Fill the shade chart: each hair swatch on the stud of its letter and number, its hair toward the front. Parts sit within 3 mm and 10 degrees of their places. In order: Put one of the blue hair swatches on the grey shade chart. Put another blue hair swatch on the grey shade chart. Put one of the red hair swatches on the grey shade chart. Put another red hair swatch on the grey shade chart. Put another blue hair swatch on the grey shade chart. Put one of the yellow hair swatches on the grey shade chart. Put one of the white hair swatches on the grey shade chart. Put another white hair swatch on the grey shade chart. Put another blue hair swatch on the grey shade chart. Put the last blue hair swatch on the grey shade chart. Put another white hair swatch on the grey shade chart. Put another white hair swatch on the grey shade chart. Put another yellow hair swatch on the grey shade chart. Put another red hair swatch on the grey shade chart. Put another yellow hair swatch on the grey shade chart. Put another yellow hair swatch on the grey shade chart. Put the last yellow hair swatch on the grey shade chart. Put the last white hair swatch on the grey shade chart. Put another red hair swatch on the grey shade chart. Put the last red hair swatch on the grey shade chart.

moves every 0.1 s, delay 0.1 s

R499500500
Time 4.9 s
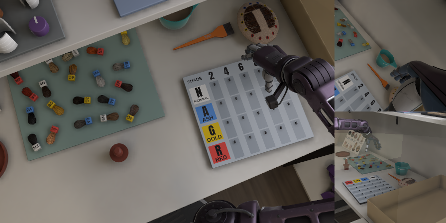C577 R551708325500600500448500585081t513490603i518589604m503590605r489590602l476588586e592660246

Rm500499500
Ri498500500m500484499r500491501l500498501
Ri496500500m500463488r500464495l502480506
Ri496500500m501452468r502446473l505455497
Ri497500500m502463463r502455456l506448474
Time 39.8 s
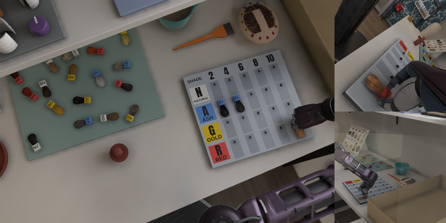C577 R595772307492599515406498466008t514525605i513552606m506538552r492535547l482535543e596694261

Rt500497500i500503500r500499500
R498499500t500495500i500505500
R498497500t500492500i500509500m500499504r500500503l500499501
R499488499t499495500i500506500m500498506r500499503l500499504
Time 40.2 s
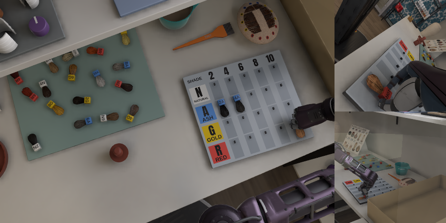C577 R595772307492599515406498466012t514522605i513556606m506538552r492535547l482535543e595694261

R498480500m499499507r500499506
R491477501500499500500t499500500m499499506l501499505
R481478504500498500500m500500504
R467483507501496500500m500500503r500500502l501500503
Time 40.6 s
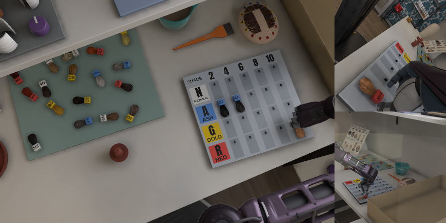C577 R594766308492599515406498466019t513517605i513561606m505536559r492534552l482533547e597692258

R455489510501494500500r500500502
R448495512502492501500
R445498512502490501500l500500501
R444500512502489501500
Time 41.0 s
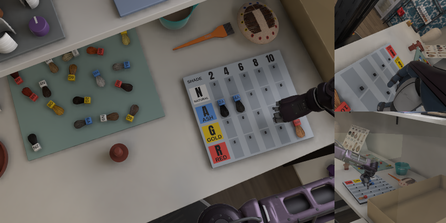C577 R578761311491598516409499458019t513517605i513562606m505536562r492534555l483533549e597690257

R444500512502490502500
R445500513502490502500
R445499512502490502500
R444499512502489501500
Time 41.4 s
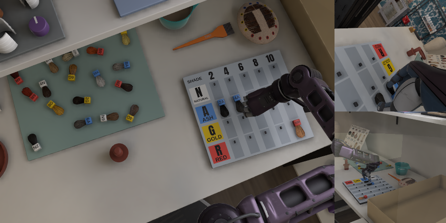C577 R556761316487598517416499446019t513517605i513562606m505536562r492534555l482533550e594692266

R444499512502489501500
R444500513502489502500
R445500512502490502500
R445500512502490502500
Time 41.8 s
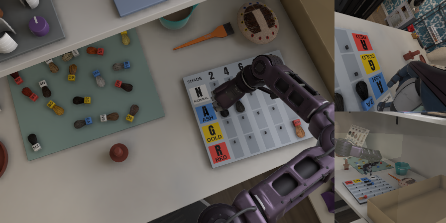C577 R534761322483597517426499433019t513517605i513562606m505536562r492534555l482533550e587694279

R445499512502490502500
R445499512502490502500
R445499512502490502500
R445499512502489501500e459504531
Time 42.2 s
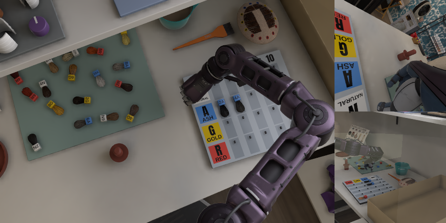C577 R511761327478596517436499423019t513517605i513562606m505536562r492534555l482533550e574698293

R446500512502489501500
R445499512502490502500
R445500512502490502500
R445500512502490502500
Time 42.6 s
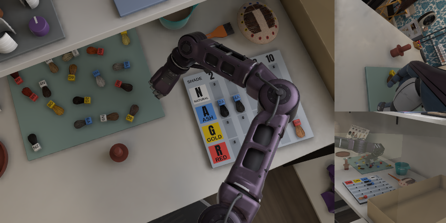C577 R489761332474595515448499414019t513517605i513562606m505536562r492534555l482533550e556700305

R447501511502491502500
R450505510502492502500
R456509509502494501500
R468514506501496501500e459509501
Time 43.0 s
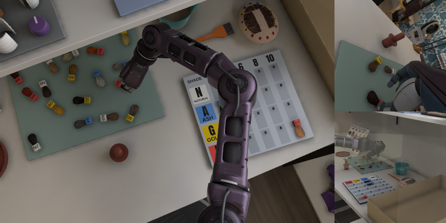C577 R467762337470594513460500408019t513517605i513562606m505536562r492534555l482533550e534704311

R481516504e471508499
R493512501
hold
R500500499
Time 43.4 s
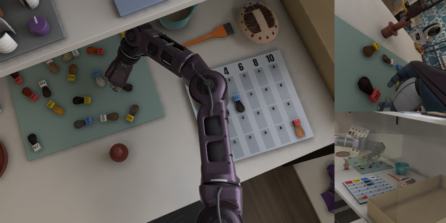C577 R458768339468594512464499407019t513517605i513562606m505536562r492534555l482533550e521707311

hold
hold
R500505500
R501510500501499500500
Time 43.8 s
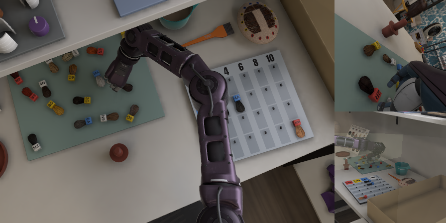C577 R458768340468594512463500407019t513517605i513562606m505536562r492534555l482533550e521707311

R501512500
R501510500t500505500i499494500
R500508499
R500506499t500505500i500494500
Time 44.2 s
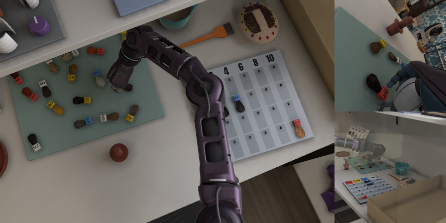C577 R458773340468594513464500407016t513519605i513559606m505536562r492534555l482533550e519710311

Rt500505500i501493500
Rt500504500i501493500
Rt500504500i501493500
Rt500503499i500495498
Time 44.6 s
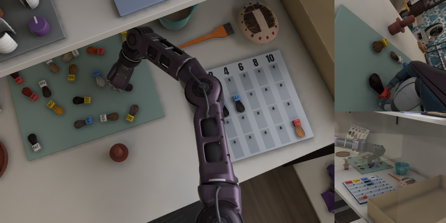C577 R458774340468594513464500407009t513523605i513553606m505536562r492534555l482533550e519711310

Rt501508498i501492497m500500498r500500499l500500499
Rt501513496i501488495m500500497r500500497l500500498
hold
R500494498t501514496i502488496m500500497l501500498
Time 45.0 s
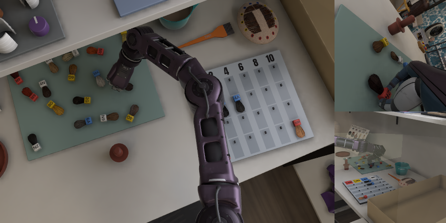C577 R458774340468594513464501407008t513524605i513552605m505536560r492534553l482533549e519711310

R500483498m500500497r500500498l501500498
R506475496500501500500t501513496r500500498
R515473491500502500500m500500497r500500498l500500498
R527477485500505500500e547483500
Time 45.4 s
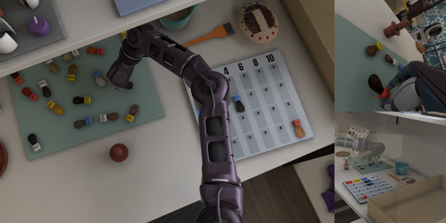C577 R460767339469594513463501407007t513524604i513552605m505537557r492534551l483533547e522708311

R539483478500508500500m500500497r499500498l500500498e562484493
R547490473499512500500e568487486
R552495470499515501500e569490479
R552498470499516501500m500501498r500501498l500501499
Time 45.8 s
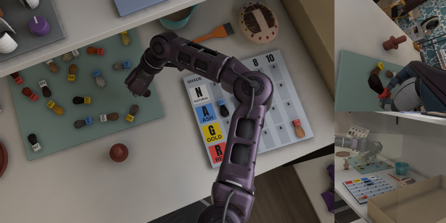C577 R476761331470594517451501413007t513524604i513552605m505537554r492533549l482533545e545702309

R553500469499516500500
R553500469499516500500
R553500469499517500500
R553500470500517500500r500501499l500501499
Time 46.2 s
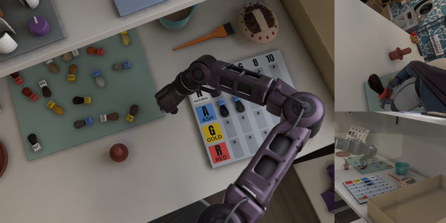C577 R497761319474594524433500426008t513524604i513552605m505538553r492534548l482534544e571698295

R552500470500516500500
R552500471499516500500
R551500471499516500500
R552500471499516500500e528488437
